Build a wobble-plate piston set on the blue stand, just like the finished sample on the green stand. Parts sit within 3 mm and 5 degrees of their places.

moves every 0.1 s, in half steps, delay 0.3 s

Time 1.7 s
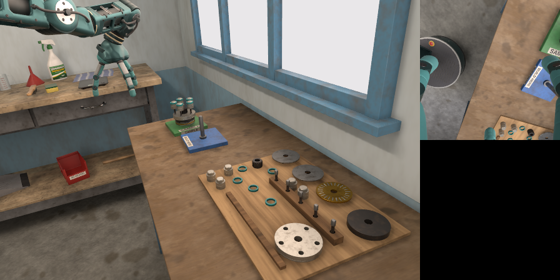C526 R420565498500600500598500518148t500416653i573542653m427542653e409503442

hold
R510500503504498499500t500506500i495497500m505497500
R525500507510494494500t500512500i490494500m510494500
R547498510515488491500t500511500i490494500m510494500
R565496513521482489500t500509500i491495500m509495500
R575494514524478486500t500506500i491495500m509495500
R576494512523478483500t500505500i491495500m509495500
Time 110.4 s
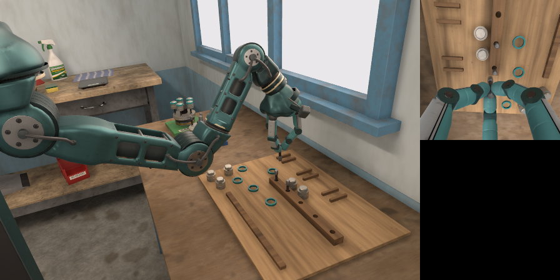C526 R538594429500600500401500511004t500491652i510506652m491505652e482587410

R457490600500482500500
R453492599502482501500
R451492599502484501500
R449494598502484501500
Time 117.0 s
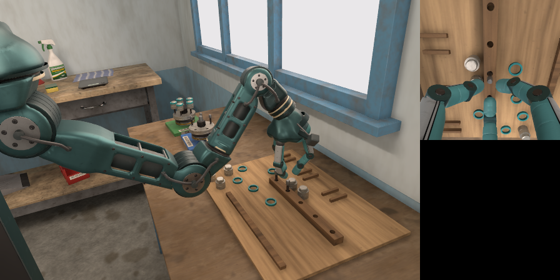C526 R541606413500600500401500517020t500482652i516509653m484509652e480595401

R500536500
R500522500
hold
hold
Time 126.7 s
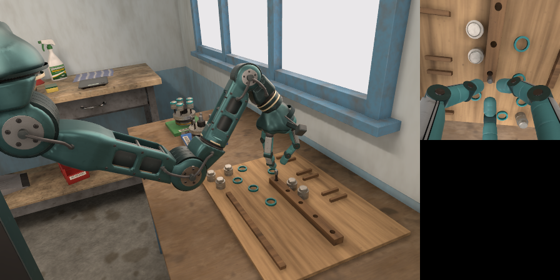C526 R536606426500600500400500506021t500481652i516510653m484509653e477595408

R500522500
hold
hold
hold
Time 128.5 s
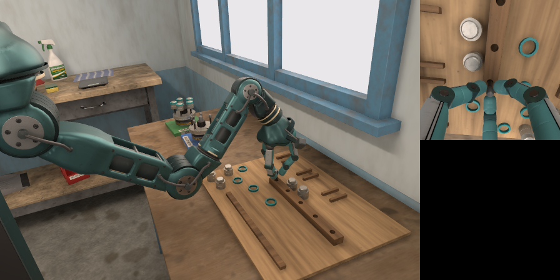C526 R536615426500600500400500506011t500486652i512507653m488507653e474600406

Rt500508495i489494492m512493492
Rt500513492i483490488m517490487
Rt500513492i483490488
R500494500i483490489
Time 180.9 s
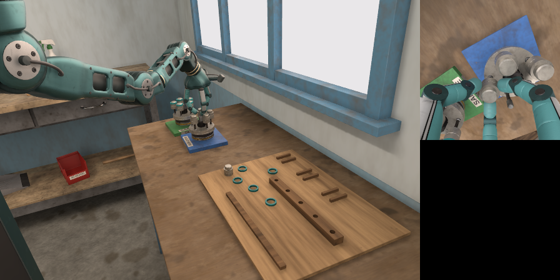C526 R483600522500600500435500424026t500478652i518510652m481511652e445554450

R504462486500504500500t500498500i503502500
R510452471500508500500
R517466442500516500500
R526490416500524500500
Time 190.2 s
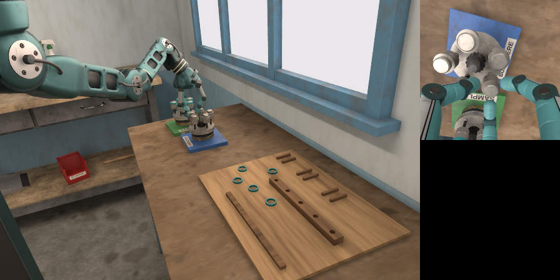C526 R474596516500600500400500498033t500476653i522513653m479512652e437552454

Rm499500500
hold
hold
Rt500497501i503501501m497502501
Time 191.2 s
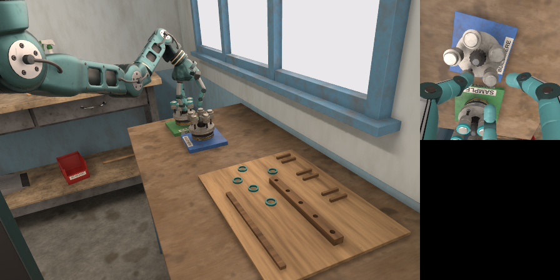C526 R474590516500600500400500498065t500459657i535520657m465520657e437549455

hold
hold
hold
R504496491t500511500i495497500m505497500
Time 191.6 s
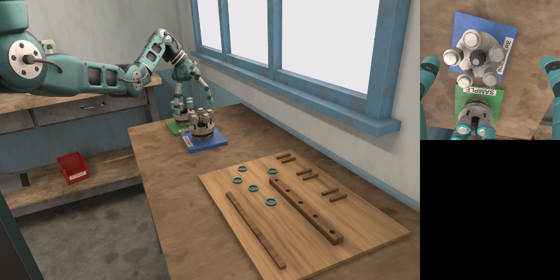C526 R474590516500600500400500498148t500417653i572542653m428542653e437549455

R512492478500502500500t500513500i490494500m510494500
R519494466500504500500i491495499
R524498455500506500500t500507499i492495499m509495499
R527504445499506502500t500505499i492495499m509495499
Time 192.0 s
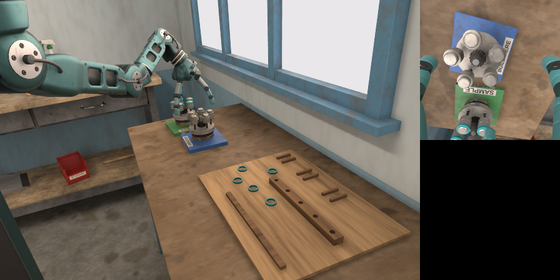C526 R474589515500600500400500498148t500418653i572542653m428542653e437550454

R530508440499506502500t500505500i490494500m509495500
R533510438498508499500t500505500i490494500m510494500
R535510437498508499500t500507500i490494500m511494500
R533512436500508500500t500508500i490494500m510494500
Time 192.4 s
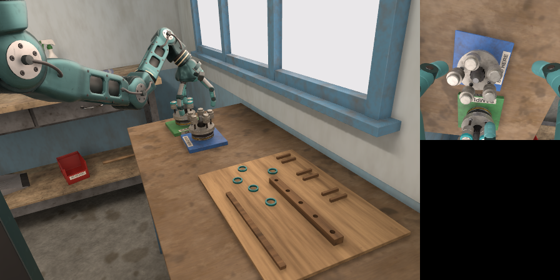C526 R479589506500600501400500502121t500431652i560535653m441534653e440558449

R533514436500508500500t500508500i490494500m510494500
R533514436498510499500t500508500i490494498m510494497
R533514436498510499500t500508500i490494494m510494494
R533514438500510500500t500508500i490494490m510494490
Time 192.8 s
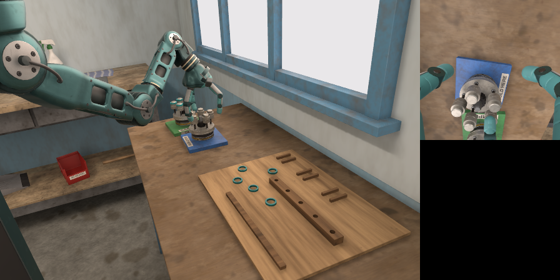C526 R486591492500600501400500507097t500439652i548528652m453527652e444567442

R533514438500510500500t500509500i489494486m511494487
R533516438498510499500t500512494i490494489m510494490
R533516436498510499500t500512490i495497494m505497494
R533516438500512500500t500511487i497498498m502499498
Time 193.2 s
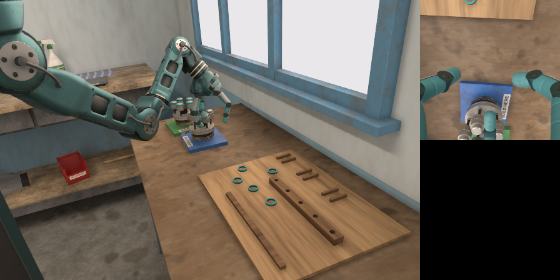C526 R493594478500600501401500515071t500448652i535520647m466520647e447574434

R533518438500512500500t500512489i497498499m502499499
R533518438498512501500t500509494i499500500m501500500
R533518438498512499500t500502503i496498498m504497498
R533520438500512500500t500494504i499500500m501499500
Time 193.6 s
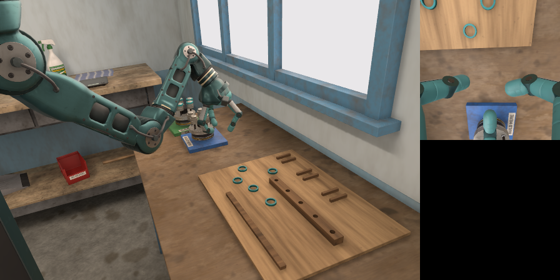C526 R500598464500600501403500523048t500463643i526515637m474515637e450579426

R532520440500512500500t500499498
R532522440500512500500t500503496
R532524440500512500500t500505496
R530526440500512500500t500504499
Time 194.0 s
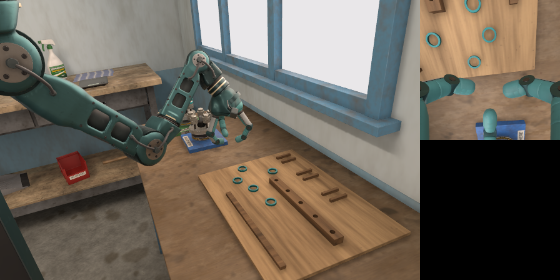C526 R506602451500600500405500531040t500468641i523513636m477513636e453583418

R530526442498512499500
R529528444498512499500
R528530449500512500500
R521530458500510500500
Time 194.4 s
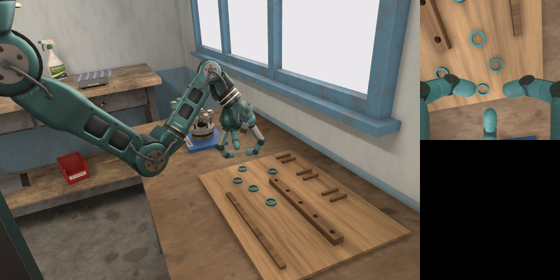C526 R513607437500600500408499540038t500472637i523513636m477514636e454586411

R516530469
R508528484501504498500
R502524494
R501514498
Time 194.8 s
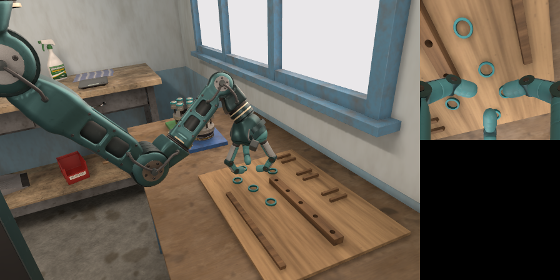C526 R519613426499600500412499548037t500473637i523513636m477514636e455589404

hold
hold
R500518500
R500536500
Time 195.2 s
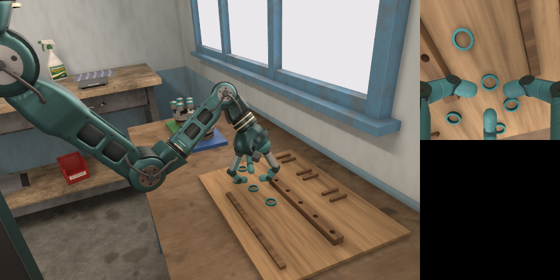C526 R520618424500600500413500549037t500473637i523513636m477514636e454590402

R500542500
R499536502
R500520500
R500506500
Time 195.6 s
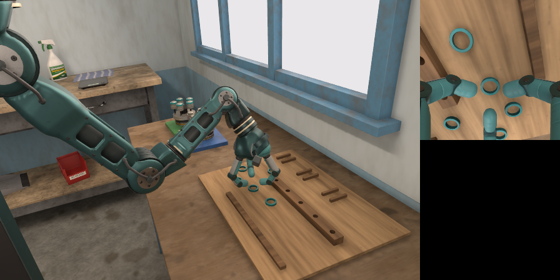C526 R520622424500600500413500549037t500473637i523513636m477514636e453591402

hold
hold
Rt500504500i496498500m504498500
hold
Rt500504500i496498500m504497500
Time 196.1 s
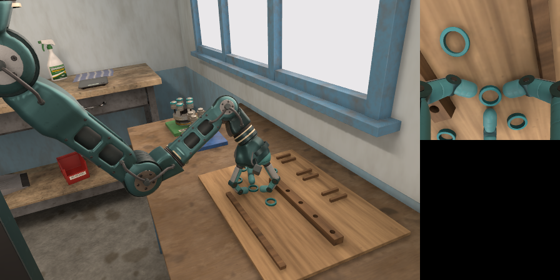C526 R520627424500600500413500549037t500473637i523513636m477514636e451592401

Rt500503500i496498500m504497500
Rt500503500i496498500m504497500
Rt500503500i496498500m504497500
Rt500499499i499500499m501500499
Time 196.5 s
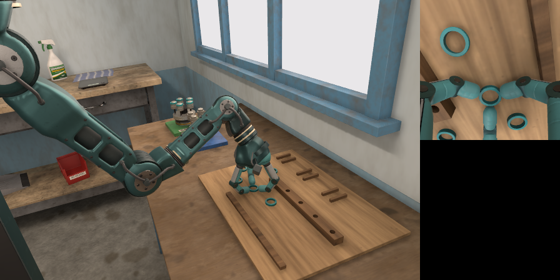C526 R520627424500600500413500549029t500477637i520511636m480511636e451592401

Rt500502498i496498497m504498497
Rt500504496i493496495m507496495
Rt500506496i492495494m508495494
R500494500t500504498i494497497m505497497
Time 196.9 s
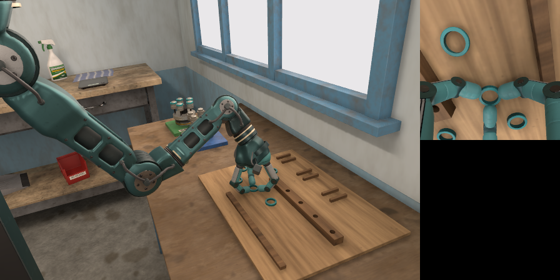C526 R520627424500600500413500549026t500478637i518510637m483510637e451592401

R499486502
R497478512500494500500m506497497
R490472529500484500500t500505497i493496496m506496496
R483466547500476500500
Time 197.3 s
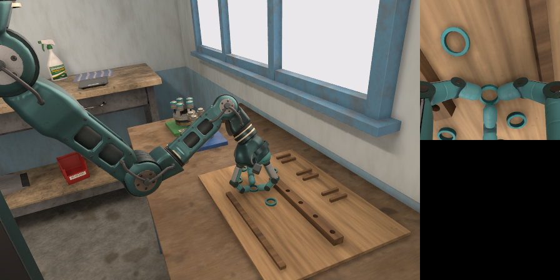C526 R520626424500600500413500549023t500479636i517510636m484509635e451592401

R479464565500470500500
R474466574500464500500
R474466576500462500500
R475468578500462500500
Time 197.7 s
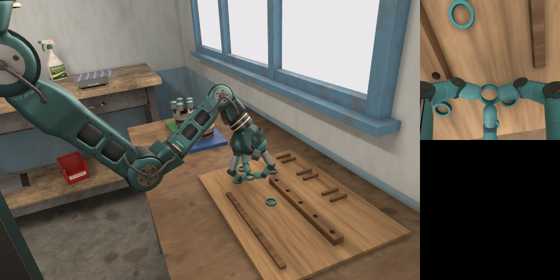C526 R517620432500600500407500537023t500479636i517510636m484509636e452591404

R475468580500464500500
R473468580499464502500
R473470580500462500500i493495495m507495496
R472472582502462501500
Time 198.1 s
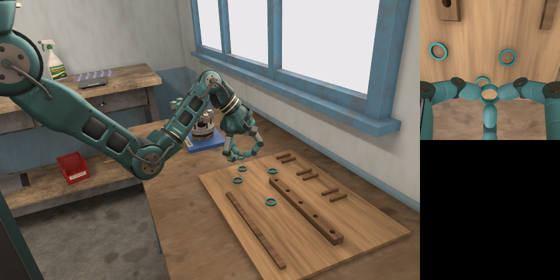C526 R512612449500600500400500510023t500479636i517510636m484509636e452588411

R474470584502464501500
R474470584502464501500
R471470586502462501500
R471470587500462500500
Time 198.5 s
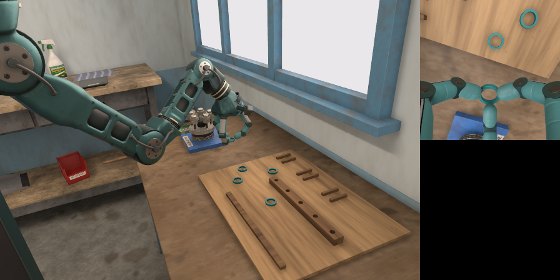C526 R507606467500600500402500482023t500479636i517510636m484509636e451583420

R470472589500464500500
R470472591502464501500
R469474593502462501500
R470476591502464501500i493495495m507495495
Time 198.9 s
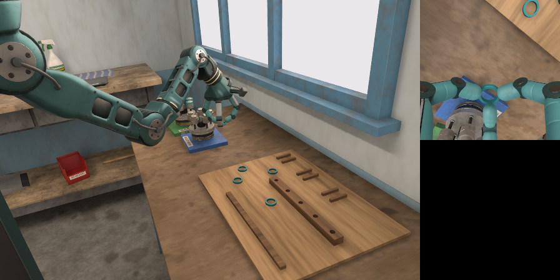C526 R501599486500600499411499455023t500479636i517510636m484509636e451575430

R470480589502466501500i493494495m507495495
R476488574502472499500i493494495m507495495
R482502551502480499500i493494495m507495495
R490510529502488501500i493494495m507495495
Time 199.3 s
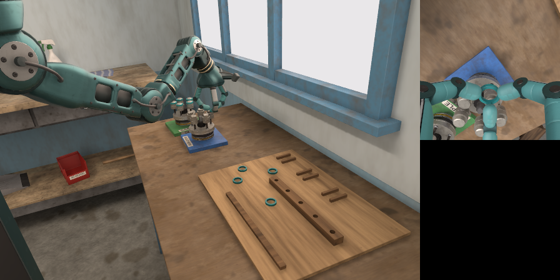C526 R495594506499600499426499432023t500479636i517510636m484509636e451563441

Ri493494495m507495495
Ri493494495m507495495
Ri493494495m507495495
Ri493494495m507495495
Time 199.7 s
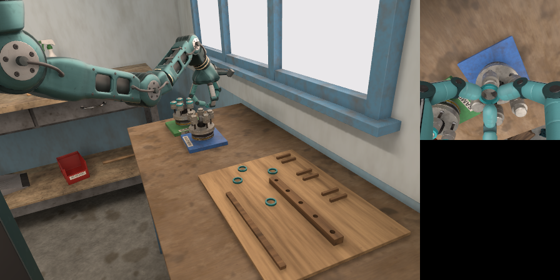C526 R491594516500600499436499423023t500479636i517510636m484509636e450554447

R499506498i493494495m507495495
R499518498i493494495m506495495
R499524498i493494495m506495495
R501526498i493494495m506495495
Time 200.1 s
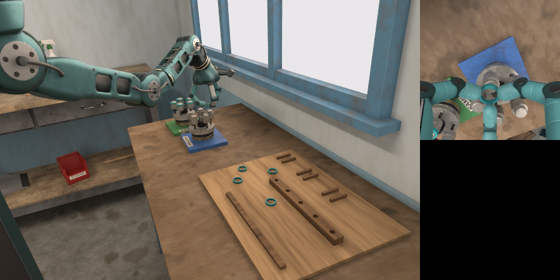C526 R492595516500600500436500423023t500479636i517510636m484509636e450555447

R501520498i493494495m506495495
Ri494494495m506494495
Ri494494495m506494495
Ri494494495m506494495
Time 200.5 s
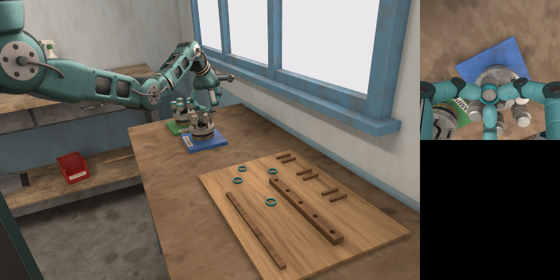C526 R491600515500600500436500423023t500479636i517510636m484509636e450557446

R500502500i494494495m506494495
Rt500503499i497497498m503497498
R500500500500498500500t500500501i499500500m501500500
Rt500499500i501500500m499500500
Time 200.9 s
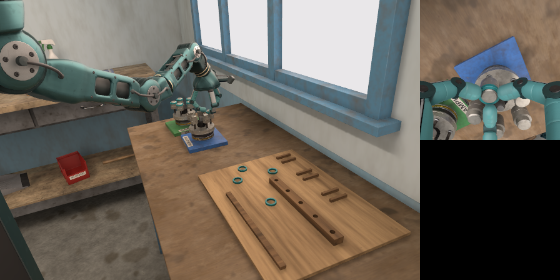C526 R491600515500600500436500423023t500479636i517510636m484509636e449557445

R500500500500502500500t500498500i502501500m498501500
Rt500497499i503502500m497502500
Rt500495500i505503500m494504500
R500492500
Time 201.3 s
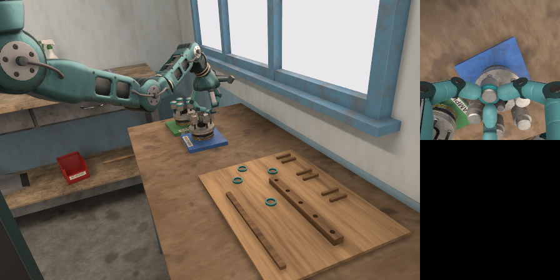C526 R491600515500600500437500423024t500478636i517510636m484509636e450557445

R500482500i503502501
R506474485500504500500m498501501
R515472460500514500500
R525480436500524500500
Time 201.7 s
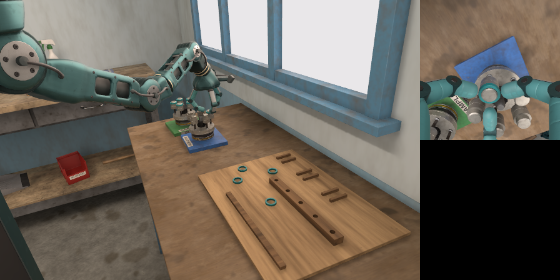C526 R491599515500600500436500423035t500473636i522513636m478513636e449557445

R532490417500530500500
R535500408498534499500
R533506407498536501500
R532510409498536501500
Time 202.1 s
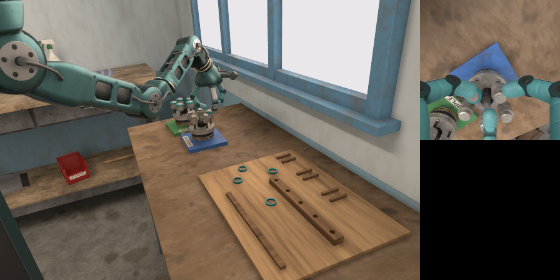C526 R495594506500600501427500432037t500473636i523513637m477513637e450561442

R534514410498536499500
R534516412498534499500
R533516414500534500500
R533516416500536500500
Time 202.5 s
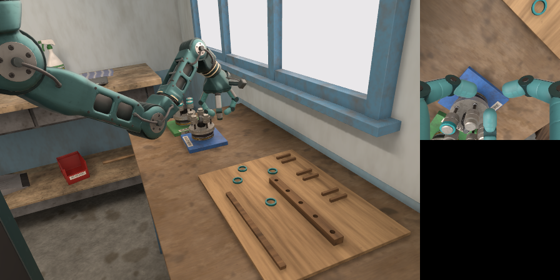C526 R502596485500600500411500454037t500473636i523513637m477513637e452571433

R530516417498536501500
R530516419498534501500
R532518419498534499500
R530518419498536499500
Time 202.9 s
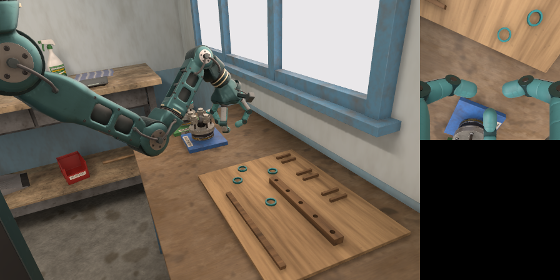C526 R509599466500600501402500479037t500473636i523513637m477513637e454579423

R529518421500536500500
R529520423500536500500
R529520423498536499500
R529520423498534499500
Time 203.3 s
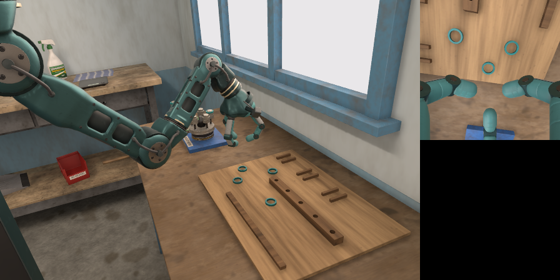C526 R515603448500600500400500506037t500473636i523513637m477513637e456583415

R528520425498534499500
R528522425500536500500
R529524423500536500500
R528526425498534499500
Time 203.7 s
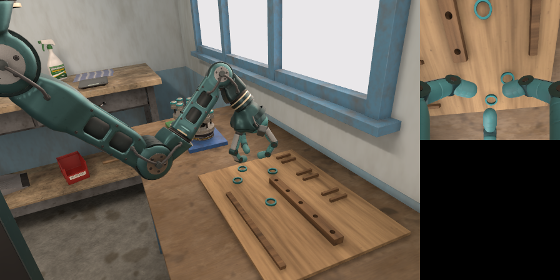C526 R521607431500600500405500532037t500473636i523513637m477513637e457586408

R527526429498534499500
R522528442500528500500
R514530462500518500500
R507524481498508499500
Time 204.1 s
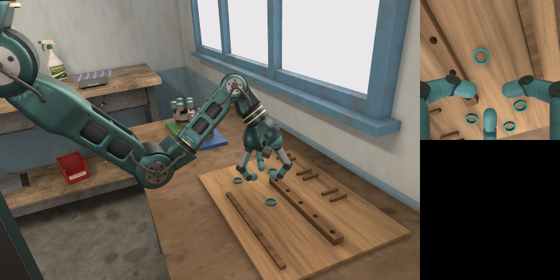C526 R526613415500600500417500556037t500473636i523513637m477513637e459587401

R502512492
hold
R500500500500500500500
hold
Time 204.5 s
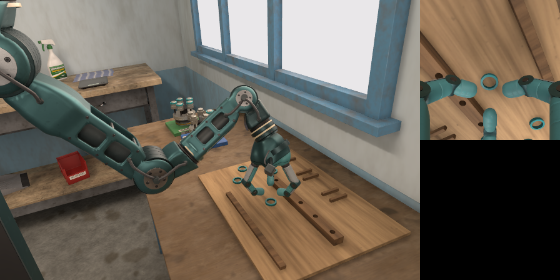C526 R529618407500600500424500565037t500473636i523513637m477513637e460588397

R501510502
R501526502
R499538502
R500540500
R500528500
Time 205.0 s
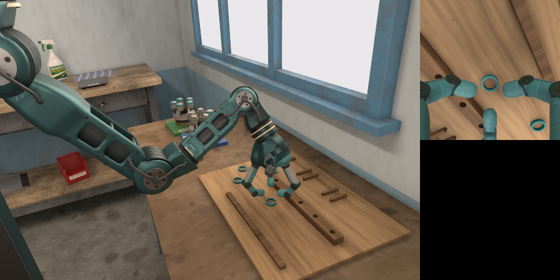C526 R529619407500600500424500565037t500473636i523513637m477513637e460588397

R500512500
hold
hold
R500500500t500504500i497498500m503498500
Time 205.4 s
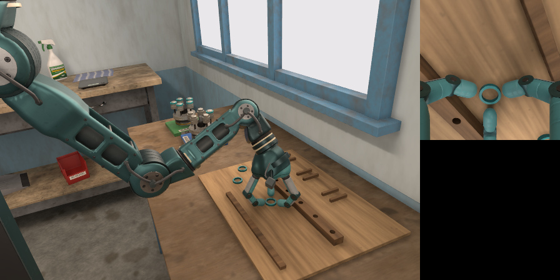C526 R529627407500600500424500565037t500473636i523513637m477513637e458590396

Rt500506500i495497500m505497500
hold
Rt500504500i495497500m505497500
Ri495497500m505497500
Rt500498500i499500499m501500499
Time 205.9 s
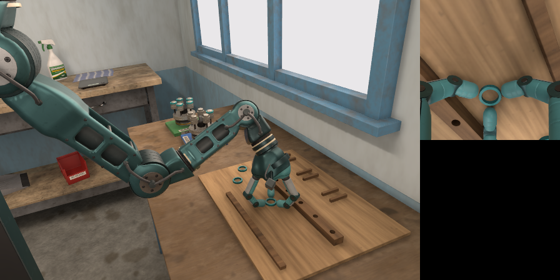C526 R529627408500600500424500565032t500476636i521512637m479512637e458590396

Rt500500498i496498497m503498497
Rt500504497i493496495m506496495
R500500500t500506496i491495494m509495494
R498490499t500503499i496497497m504497498
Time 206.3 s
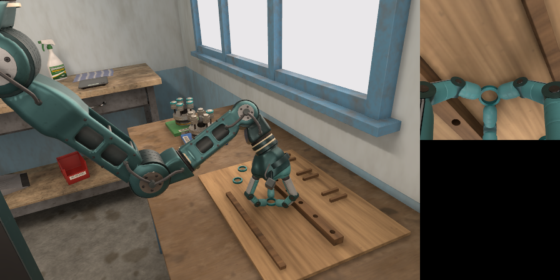C526 R529627408500600500424500565026t500478636i518510637m482510637e458590396

R497482503
R491474520500492500500
R480470538500484500500t500504498i495497497m505497497
R466468557500478500500
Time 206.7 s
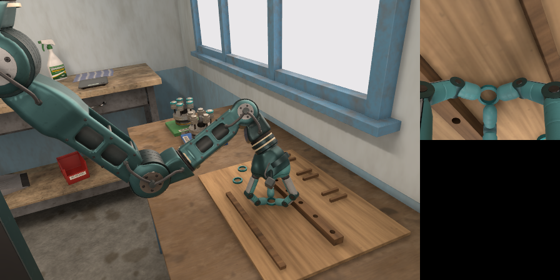C526 R529626408500600500424500565024t500478636i516509636m483510636e458590396

R459466570500472500500t500505497i494496496m506496496
R454466581500466500500
R452464589500464500500
R449464592501462502500
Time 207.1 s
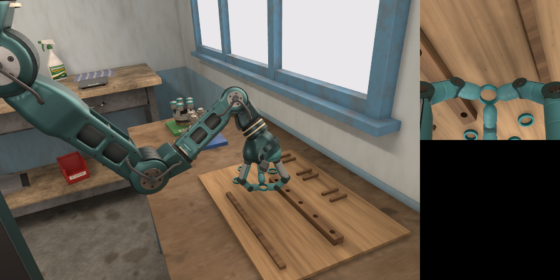C526 R524619417500600500416500555023t500478636i516509636m484509636e456590399

R449466592501462502500
R449468592500462500500
R449468592500464500500
R449468592502464501500
